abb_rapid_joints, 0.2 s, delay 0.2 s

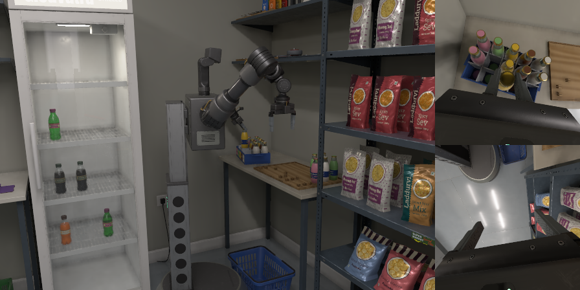R joints 148 40 -125 128 -69 37 -115, 398 -289 1203, -1 0 -100, 96 28 -1, 110. L joints 124 100 -115 86 -60 -2 -98, 437 744 1042, 61 9 -79, 14 -99 0, 29. Torso joints 786. Base. Camera -184 -2096 1499, 14 97 -20, 99 -15 -2
T_ROB_R: MoveAbsJ [148.2,40.2,-125.1,128.1,-69.1,37.3,-115.1], vmax, fine, tool0;
T_ROB_R: g_MoveTo 110.0;
T_ROB_L: MoveAbsJ [124.4,100.2,-115.4,85.8,-60.0,-2.3,-97.7], vmax, fine, tool0;
T_ROB_L: g_MoveTo 28.9;
Set_torso [785.6];
Set_base [0.0,0.0,0.0];

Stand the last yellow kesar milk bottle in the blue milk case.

T_ROB_R: MoveAbsJ [148.1,40.4,-125.1,128.2,-69.1,37.1,-115.1], vmax, fine, tool0;
T_ROB_L: MoveAbsJ [124.2,100.8,-124.8,85.6,-50.4,-1.6,-98.1], vmax, fine, tool0;
T_ROB_L: g_MoveTo 18.9;
